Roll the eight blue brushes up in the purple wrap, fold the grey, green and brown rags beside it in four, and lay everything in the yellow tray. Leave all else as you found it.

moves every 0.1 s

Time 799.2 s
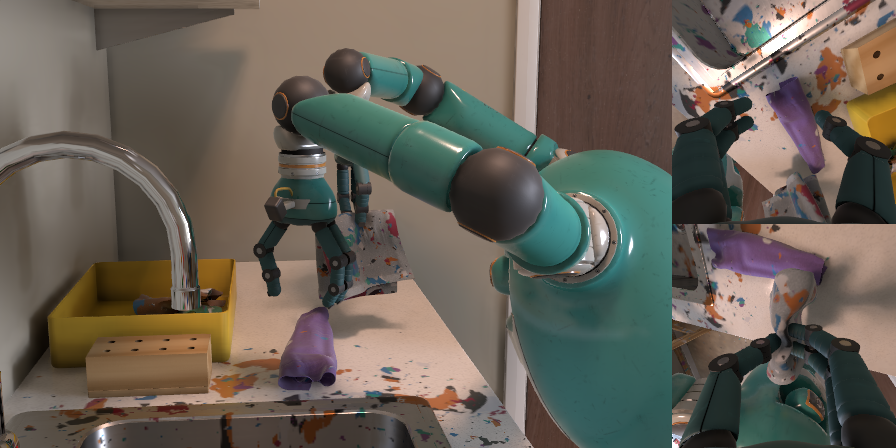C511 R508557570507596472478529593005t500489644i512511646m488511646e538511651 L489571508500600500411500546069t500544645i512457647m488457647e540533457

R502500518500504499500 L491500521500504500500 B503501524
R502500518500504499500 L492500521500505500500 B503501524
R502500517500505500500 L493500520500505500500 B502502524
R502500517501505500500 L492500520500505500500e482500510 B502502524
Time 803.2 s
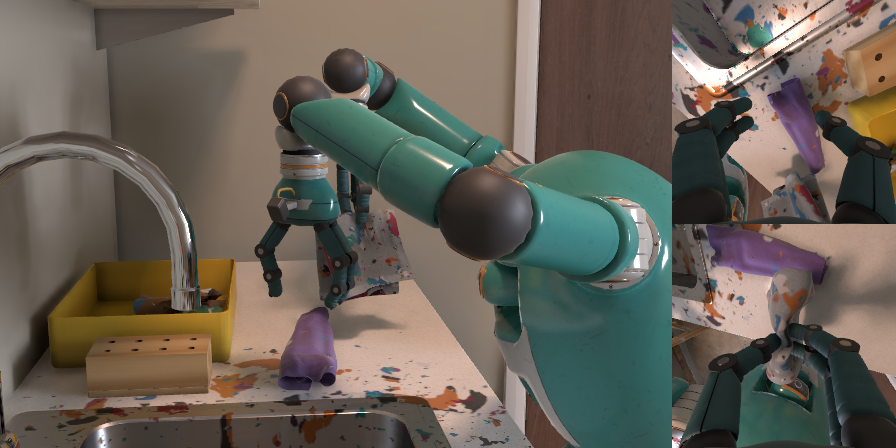C511 R508557569507596472477529593005t500489644i512511646m488511646e517510658 L490571507500600500411500545069t500544645i512457647m488457647e537537455

hold
hold
hold
hold
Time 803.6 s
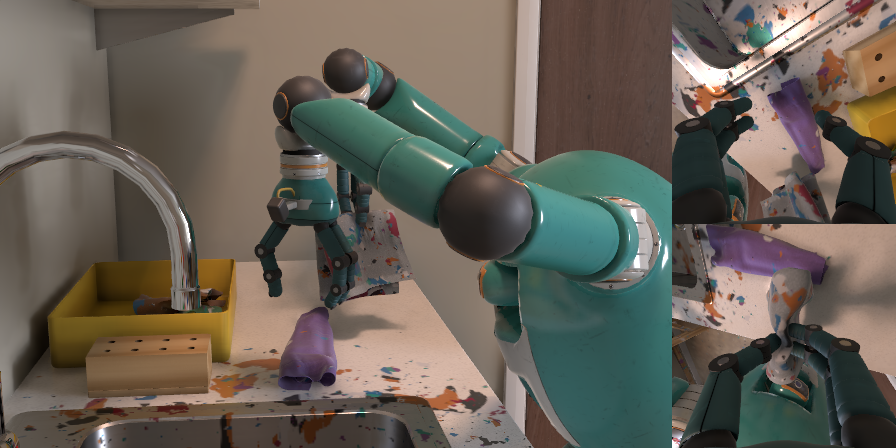C511 R508557569507596472477529593005t500489644i512511646m488511646e517510658 L490571507500600500411500545069t500544645i512457647m488457647e537537455

hold
hold
hold
hold
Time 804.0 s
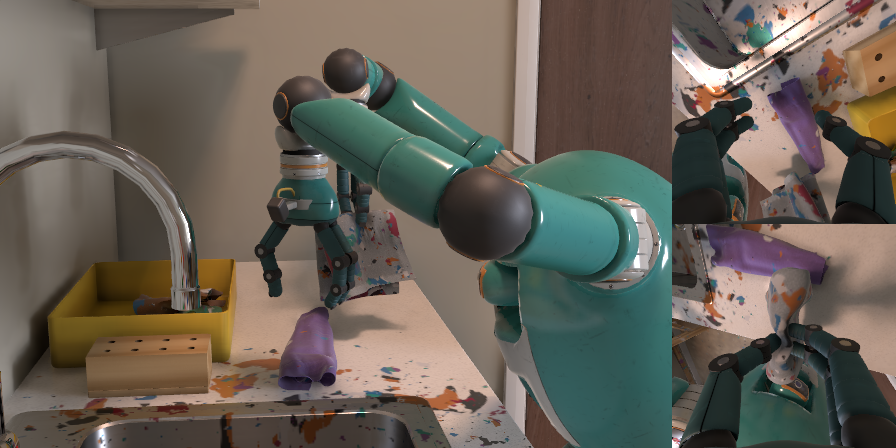C511 R508557569507596472477529593005t500489644i512511646m488511646e517510658 L490571507500600500411500545069t500544645i512457647m488457647e537537455

hold
hold
hold
hold
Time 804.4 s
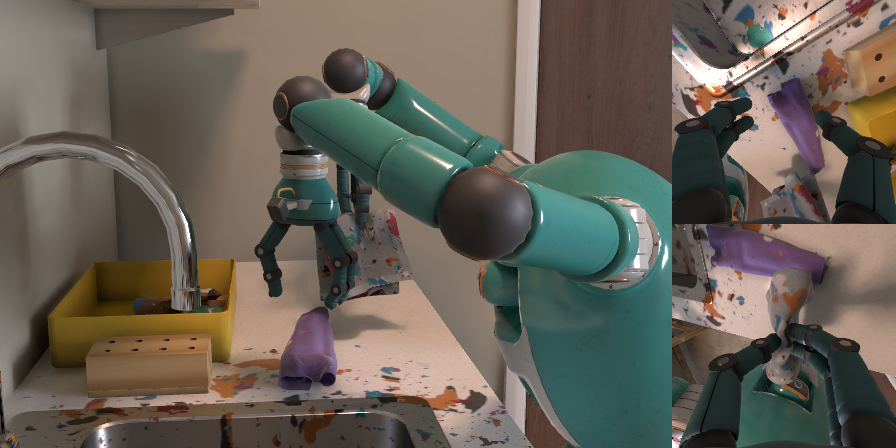C511 R508557569507596472477529593005t500489644i512511646m488511646e517510658 L490571507500600500411500545069t500544645i512457647m488457647e537537455

hold
hold
hold
hold
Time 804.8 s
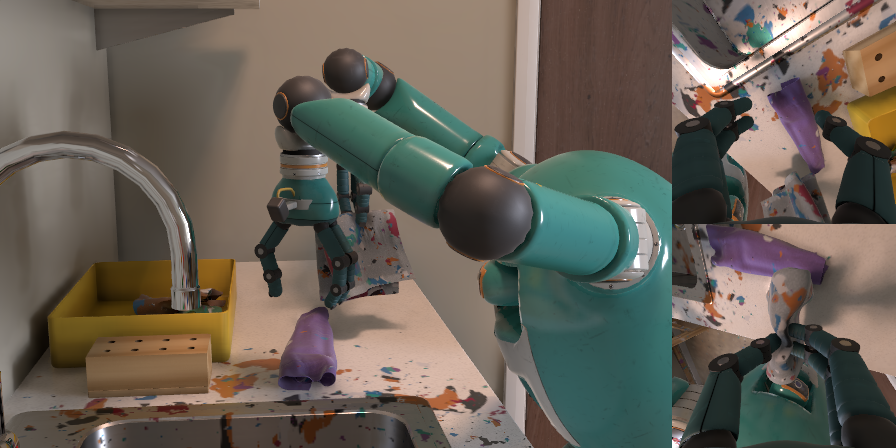C511 R508557569507596472477529593005t500489644i512511646m488511646e517510658 L490571507500600500411500545069t500544645i512457647m488457647e537537455

hold
R495498499
R490496498499501501500
R485495497498501501500
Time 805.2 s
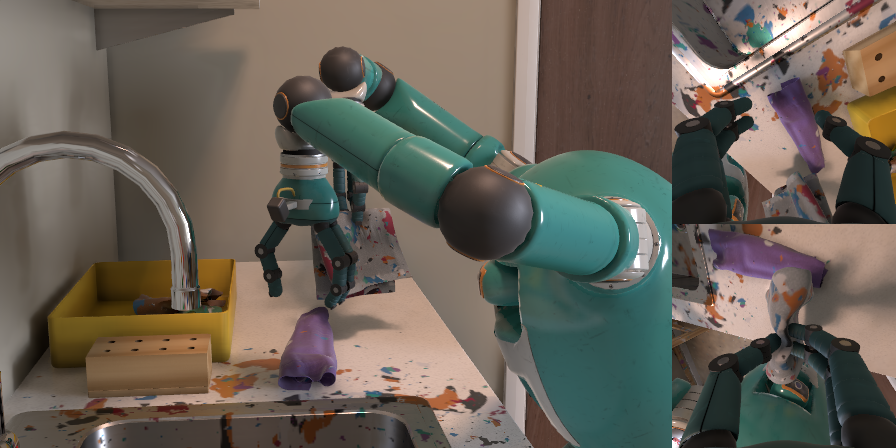C511 R505556569507596472477529593005t500489644i512511646m488511646e517510657 L490571507500600500411500545069t500544645i512457647m488457647e537537455

R483493496498501501500
R480492496498502501500
R479492496497502501500
R478493496497502502500
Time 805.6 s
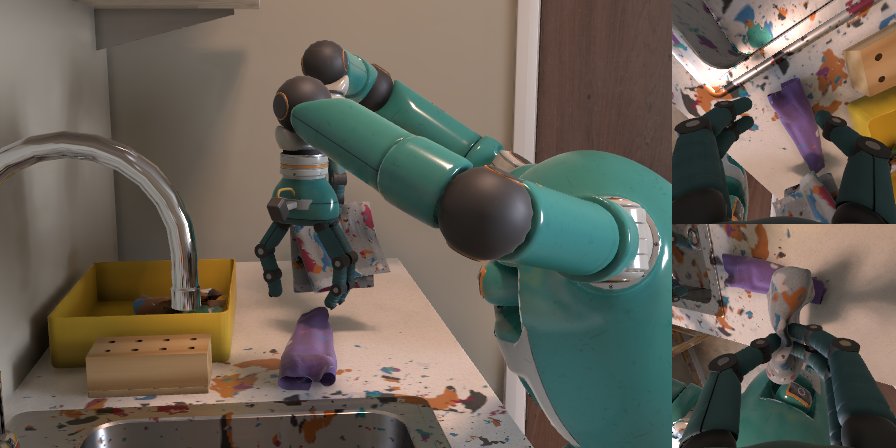C511 R497553567505595468479532592005t500489644i512511646m488511646e515511656 L490571507500600500411500545069t500544645i512457647m488457647e537537455

R478494495498501502500
R478494495498501501500
R479495495497502501500
R479498495497502502500
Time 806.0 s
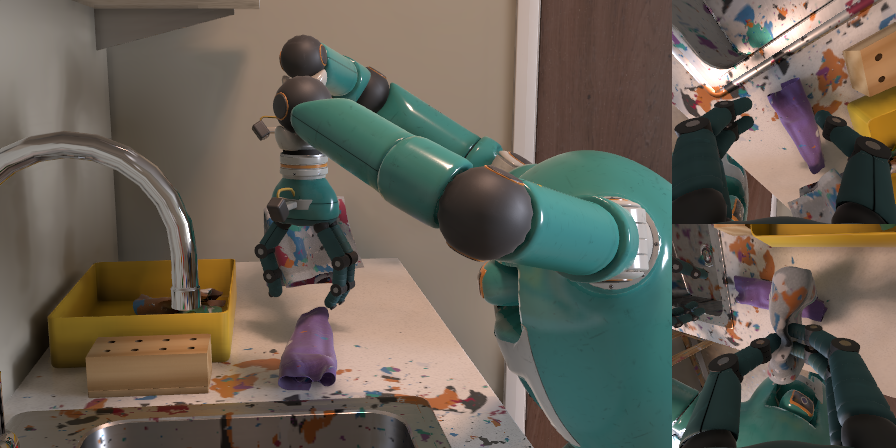C511 R487550565503594465480535592005t500489644i512511646m488511646e513512653 L490571507500600500411500545069t500544645i512457647m488457647e537537455

R480499495498501502500e497501493
R480500495498501502500e497501492
R480500495498501501500e496504493
R479501495498501501500e495505492
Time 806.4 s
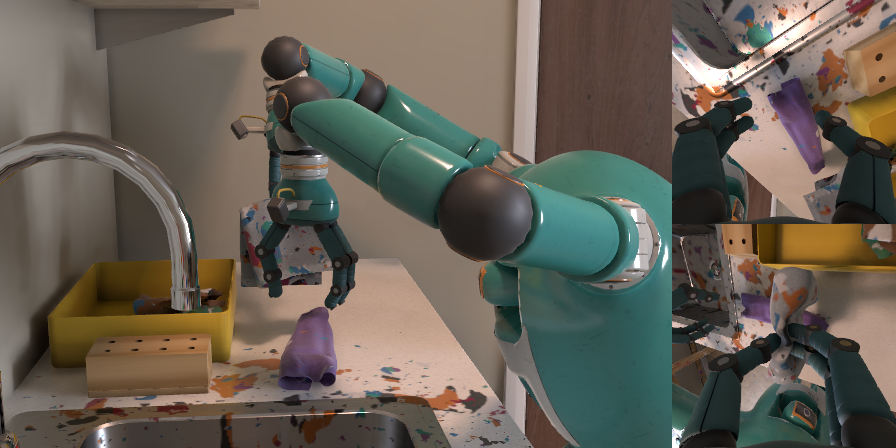C511 R478550563500592462481537591005t500489644i512511646m488511646e511514649 L490571507500600500411500545069t500544645i512457647m488457647e537537455

R479500495497501502500e496503492
R480500495497501502500
R480500495498501502500
R480500494498501501500
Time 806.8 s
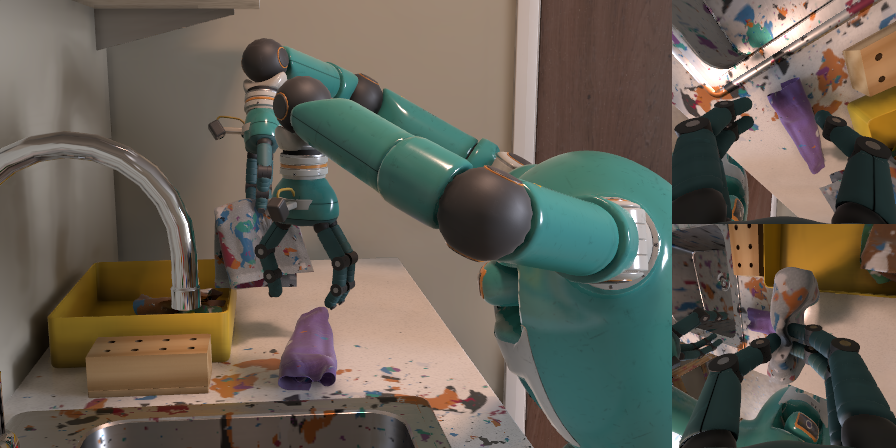C511 R469550560498591459481540590005t500489644i512511646m488511645e509515645 L490571508500600500411500545069t500544645i512457647m488457647e537537455

R480500495498501501500
R480500495498501502500
R480500495498501502500
R481502495497501501500
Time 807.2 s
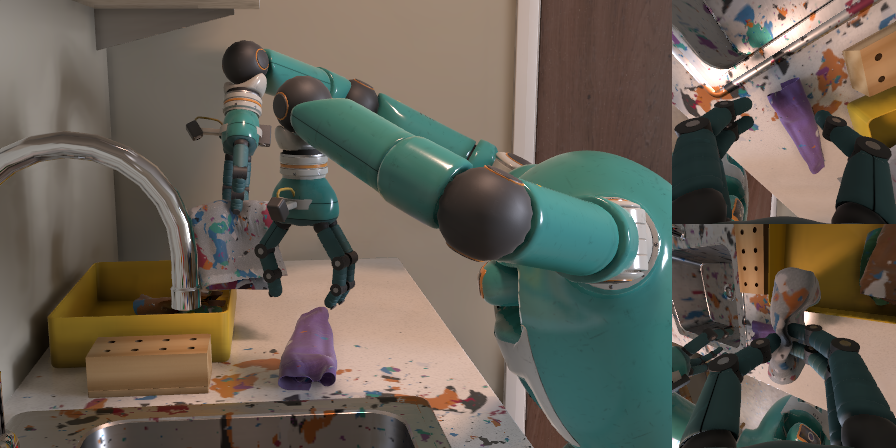C511 R460550558496590456481543589005t500489644i512511646m488511645e507518640 L490571507500600500411500545069t500544645i512457647m488457647e537537455

R481503495497501501500
R481504495498501501500
R481504495498501501500
R481505495498501501500
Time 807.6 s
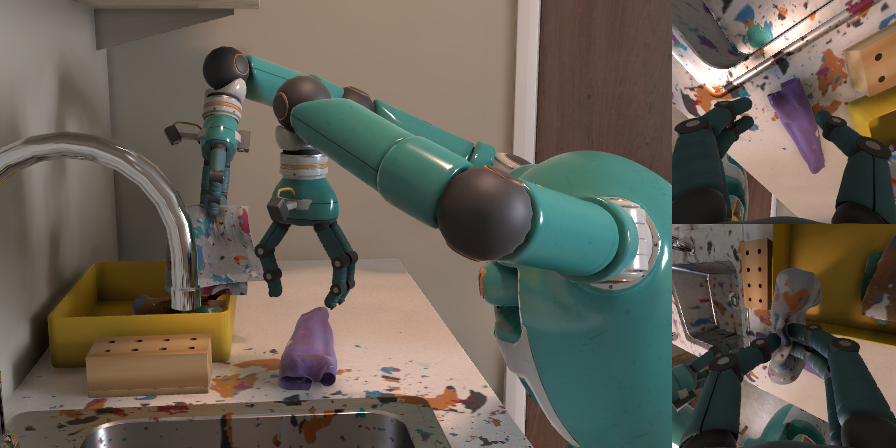C511 R452552556494588453482546587005t500489644i512511646m488511645e505521634 L490571507500600500411500545069t500544645i512457647m488457647e537537455

R481506495498501501500
R482506495498501501500
R484507495498501501500
R486507496498501501500
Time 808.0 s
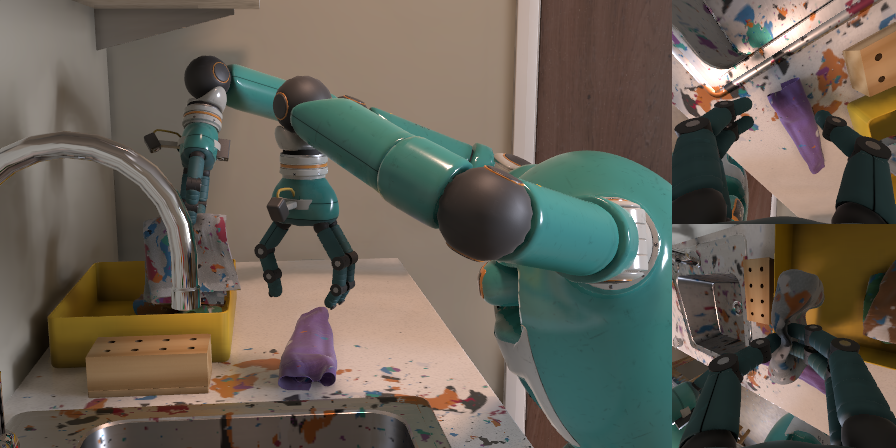C511 R444555554493587450483548586005t500489644i512511646m488511645e504525628 L490571507500600500411500545069t500544645i512457647m488457647e537537455

R487507496498501501500
R491507497498500501500
R495509498498500500500
R496511499498500499500
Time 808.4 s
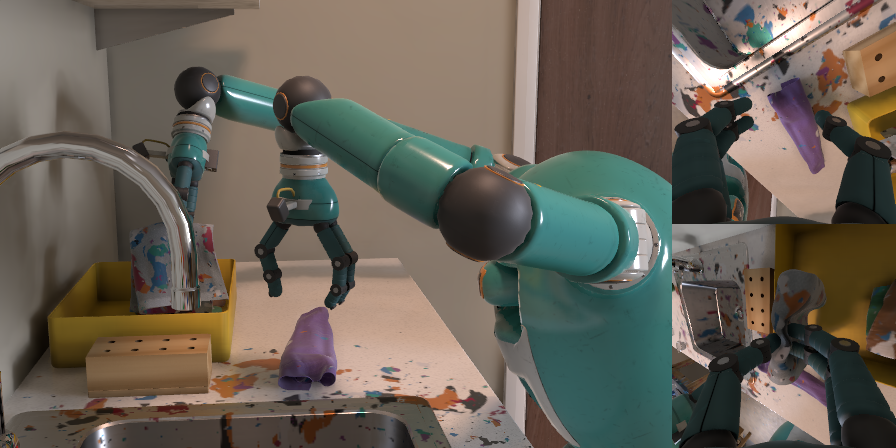C511 R440558552492585448483550585005t500489644i512511645m488511645e503529625 L490571507500600500411500545069t500544645i512457647m488457647e537537455

R497512499e498505500
R497512499499500499500e498504499
R497512499498500499500e497505500
R498513499498500498500
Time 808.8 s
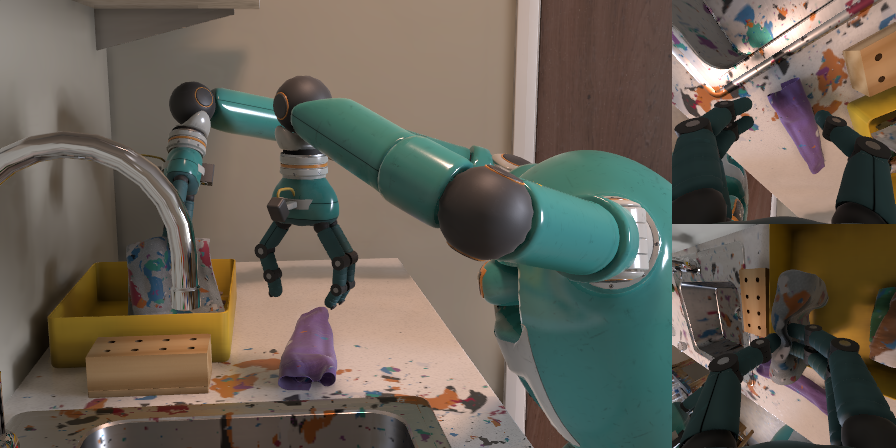C511 R439564552494584446484552584005t500489644i512511645m488511645e502531625 L490571507500600500411500545069t500544645i512457647m488457647e537537455

R498510499
R498509499499500499500
R499507499
hold
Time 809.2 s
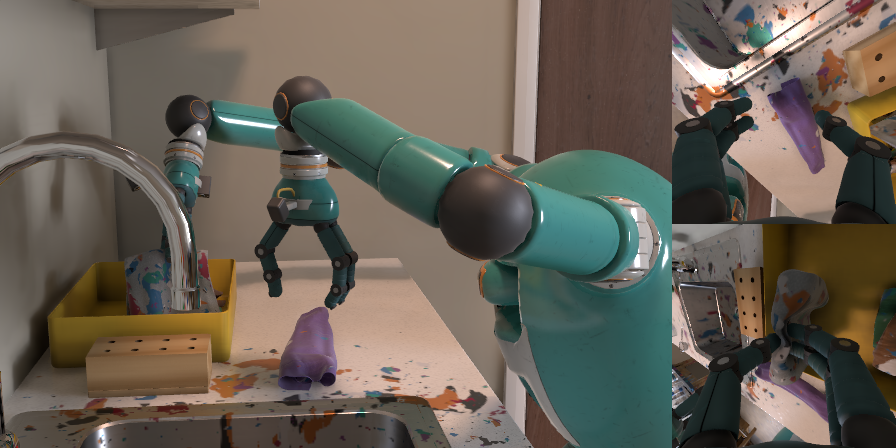C511 R438568551495583445485554583005t500489644i512511645m488511645e501534625 L490571507500600500411500545069t500544645i512457647m488457647e537537455

R500500500
hold
hold
hold
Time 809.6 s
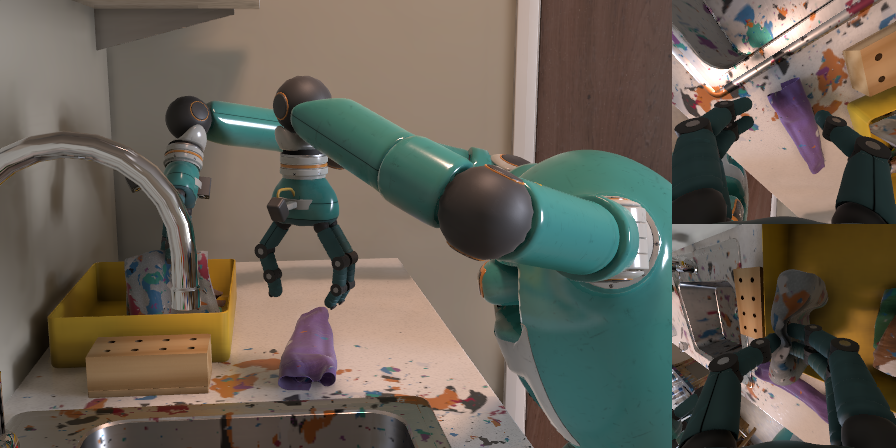C511 R438568551495583445484554583005t500489644i512511645m488511645e501534625 L490571507500600500411500545069t500544645i512457647m488457647e537537455

hold
hold
hold
hold
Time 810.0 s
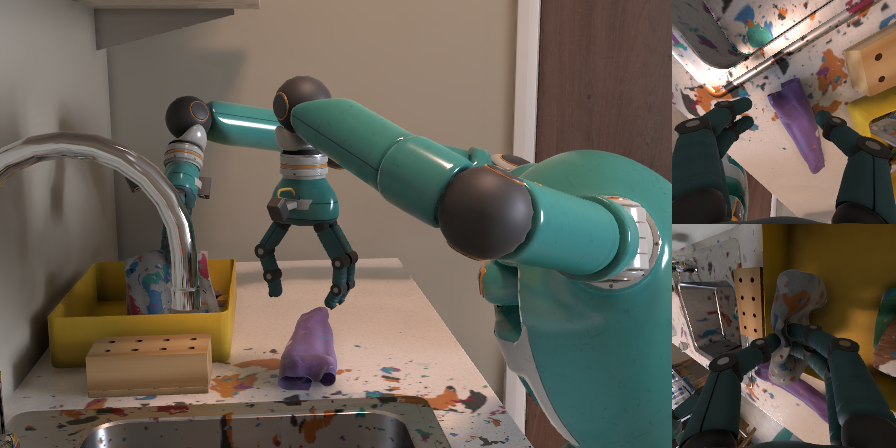C511 R438568551495583445484554583005t500489644i512511645m488511645e501534625 L490571507500600500411500545069t500544645i512457647m488457647e537537455

hold
hold
hold
hold
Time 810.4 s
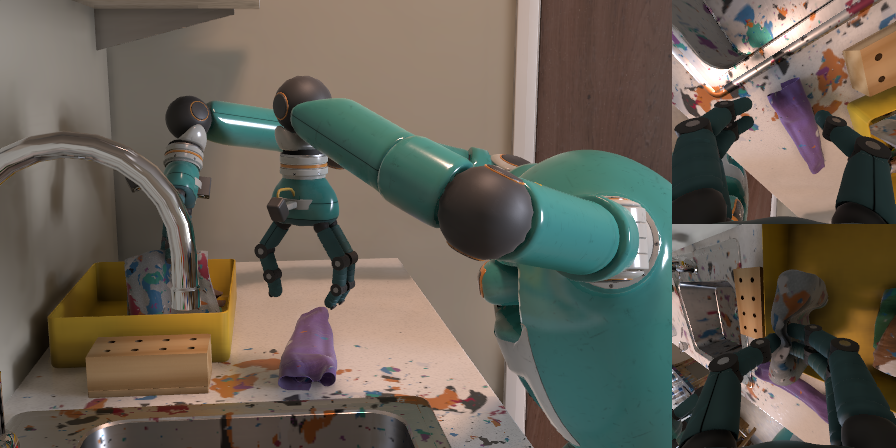C511 R438568551495583445484554583005t500489644i512511645m488511645e501534625 L490571507500600500411500545069t500544645i512457647m488457647e537537455

hold
hold
hold
hold
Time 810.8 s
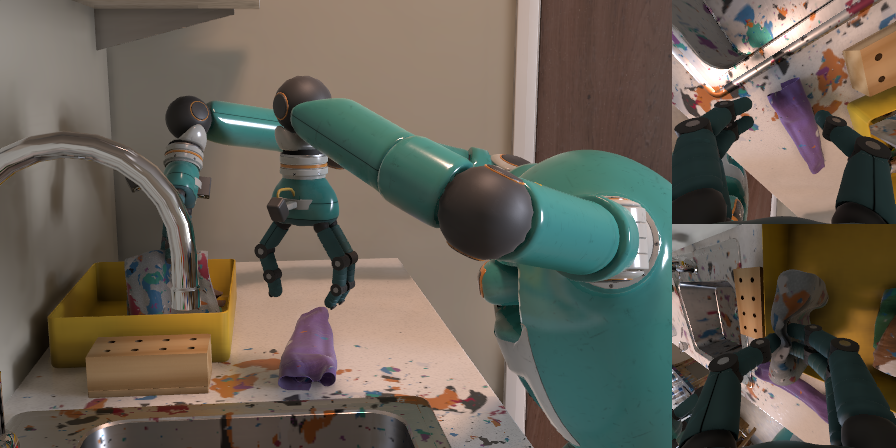C511 R438568551495583445484554583005t500489644i512511645m488511645e501534625 L490571507500600500411500545069t500544645i512457647m488457647e537537455

hold
hold
hold
hold
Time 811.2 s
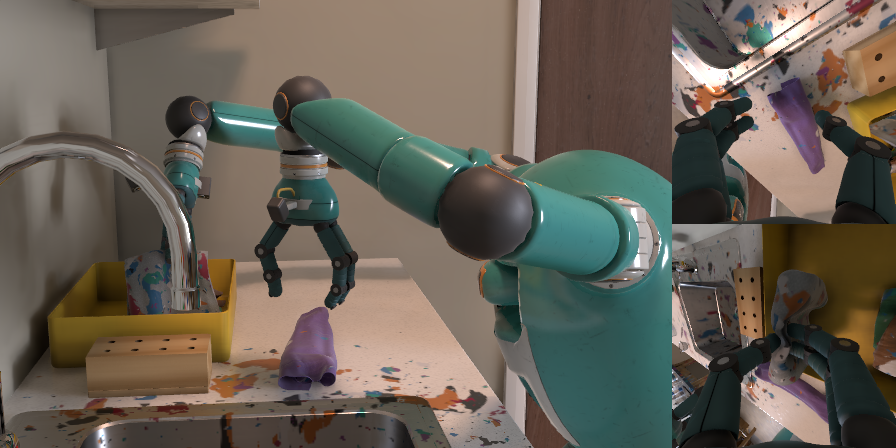C511 R438568551495583445484554583005t500489644i512511645m488511645e501534625 L490571507500600500411500545069t500544645i512457647m488457647e537537455

hold
hold
hold
R500501498498500500500
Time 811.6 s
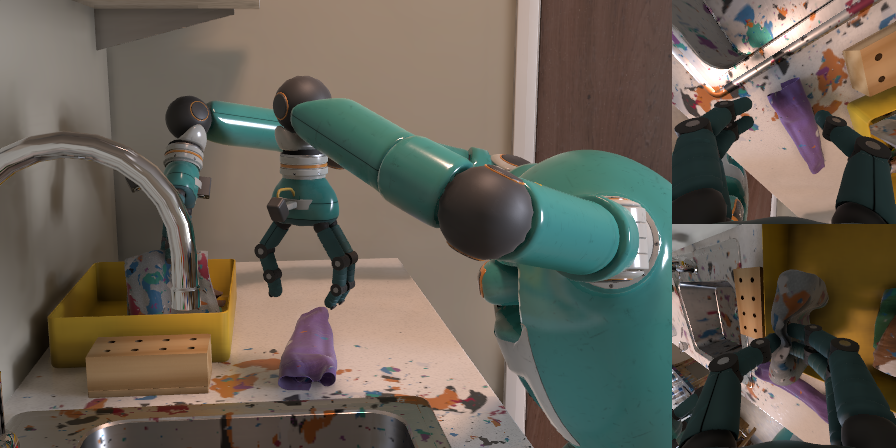C511 R438568551495583445484554583005t500489644i512511645m488511645e501534625 L490571507500600500411500545069t500544645i512457647m488457647e537537455

R500502497496499499500
R499503496495499499500
R499504495495499500500
R500504494494500500500
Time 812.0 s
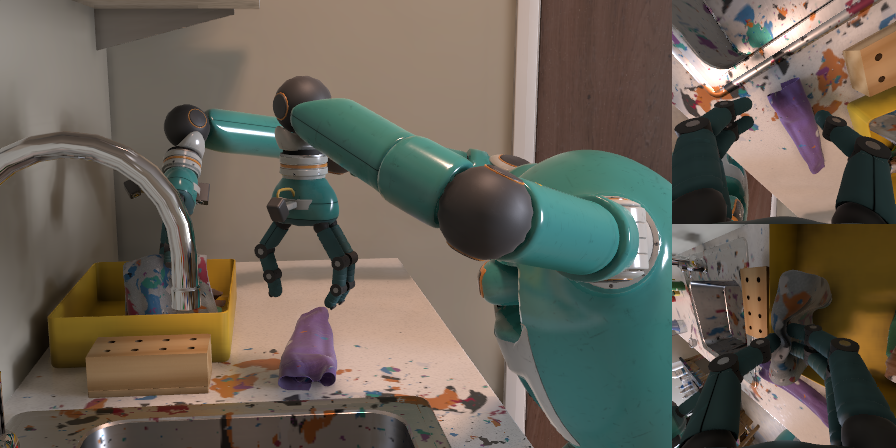C511 R438569549497579439484560578005t500489645i512511645m488511645e500536626 L490571507500600500411500545069t500544645i512457647m488457647e537537455

R500503494493500500500
R499504494494499500500
R499505494494499500500t500511495
R500505494495499500500
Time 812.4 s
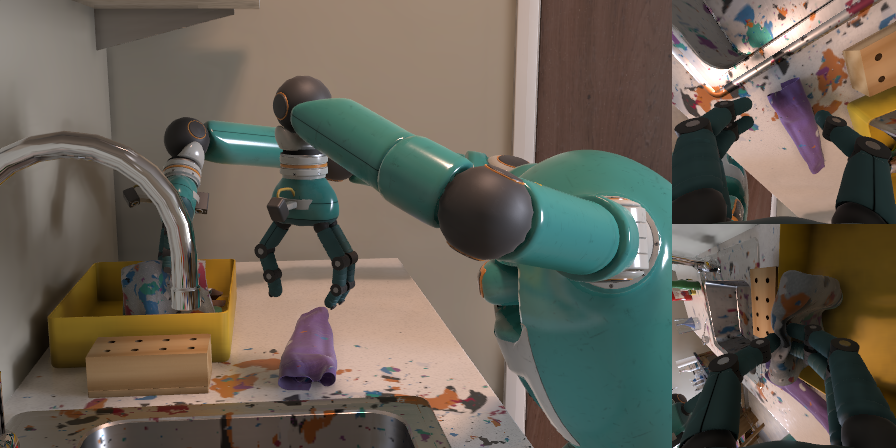C511 R437571546497573432483567572005t500489645i512511645m488511645e499540628 L490571507500600500411500545069t500544645i512457647m488457647e537537455

R500505497496500500500
R500505499
R499507502
R500507503
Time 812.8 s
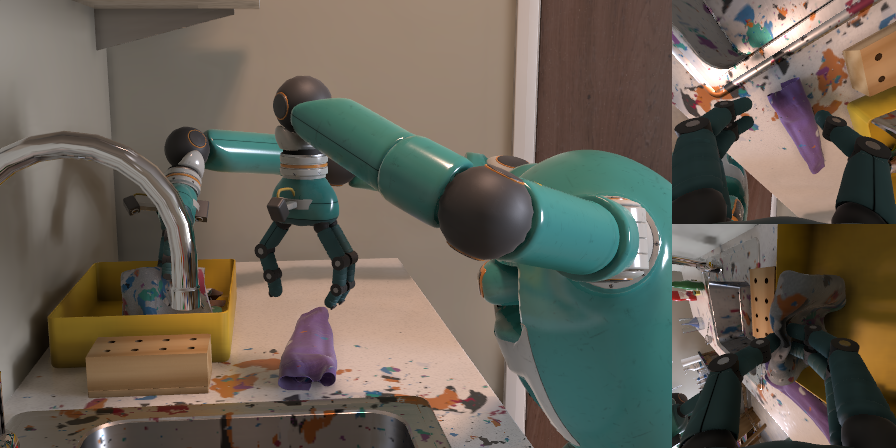C511 R437574546497571430483569571005t500489645i512510645m488511645e499542630 L490571507500600500411500545069t500544645i512457647m488457647e537537455

R500506504
R499504506
R499503508501500500500
R500502510502500499500
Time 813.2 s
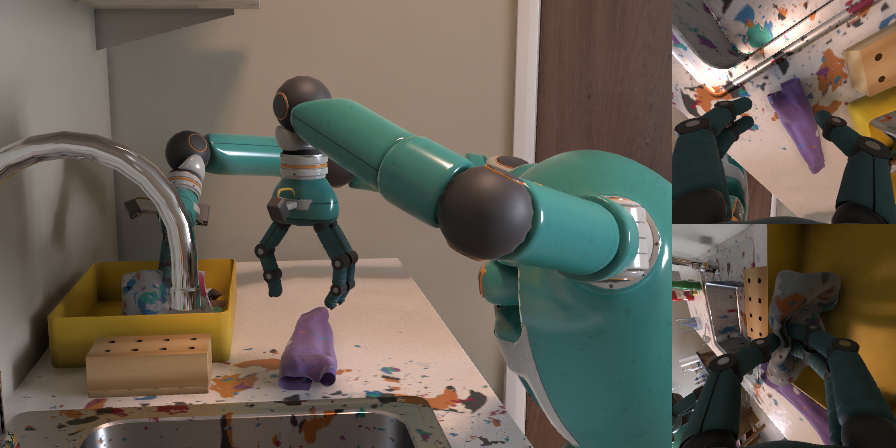C511 R437575549497572431483568571005t500489645i512510645m488511645e498543632 L490571507500600500411500545069t500544645i512457647m488457647e537537455

R500502510503500499500
R499502510503500500500
R499501511502500500500
R499501511502500499500
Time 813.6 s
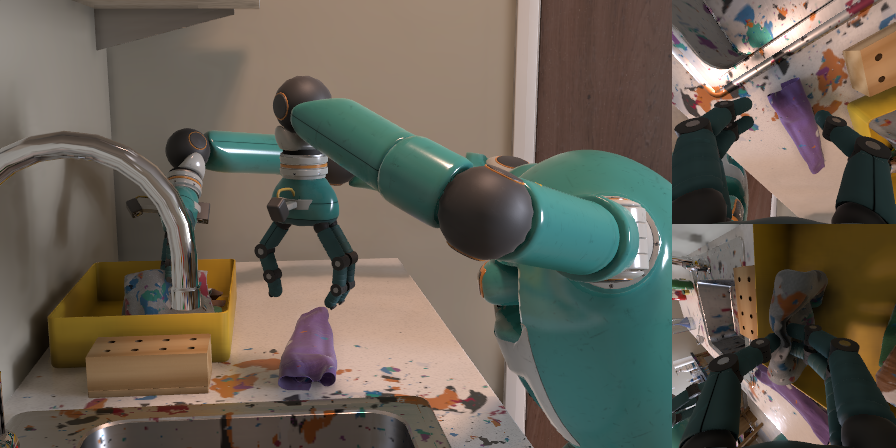C511 R437576554498575433483565574005t500489645i512511645m488511645e499543634 L490571507500600500411500545069t500544645i512457647m488457647e537537455

R499502511503501499500
R499503510503501500500
R499504510503500500500
R499505511503500499500
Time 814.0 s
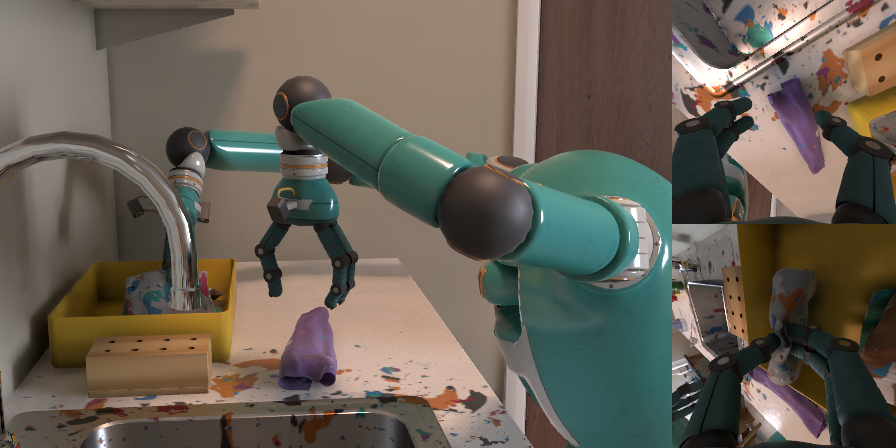C511 R436578558498578437484562577005t500489645i512511645m488511645e499542636 L490571507500600500411500545069t500544645i512457647m488457647e537537455

R499506511503500499500
R499506511502500500500
R499506510502500500500e501498506
R500505508502500500500
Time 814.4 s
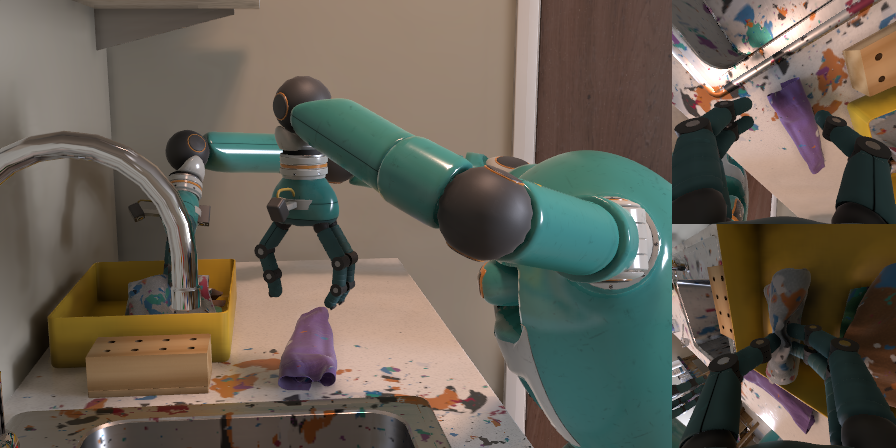C511 R436580563498580440485559579005t500489644i512511645m488511645e499542638 L490571508500600500411500545069t500544645i512457647m488457647e537537455

R500503506502500500500
hold
hold
R500500500
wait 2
R500502501
